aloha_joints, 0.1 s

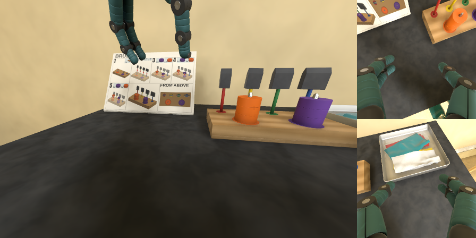R joints -13 56 73 120 70 -88 103, 323 -632 174, 63 -25 -73, -37 -93 0, 92, tips 0 -55 146, 12 54 147, -12 54 147. L joints 141 64 -93 128 -86 64 -26, 432 38 200, 36 -21 -91, -53 -85 -1, 92, tips 0 55 145, 12 -54 147, -12 -54 147. Torso joints 409. Base. Head 0 20. Camera 193 0 159, 94 0 -34, 0 -100 0
[2.468, 1.110, -1.617, 2.234, -1.492, 1.125, -0.451, 0.73, 0.000, 0.055, 0.145, 0.012, -0.054, 0.147, -0.012, -0.054, 0.147, -0.235, 0.985, 1.275, 2.103, 1.219, -1.535, 1.803, 0.73, 0.000, -0.055, 0.146, 0.012, 0.054, 0.147, -0.012, 0.054, 0.147, 0.409, 0.000, 0.000, 0.000, 0.001, 0.350]

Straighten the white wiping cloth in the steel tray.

done
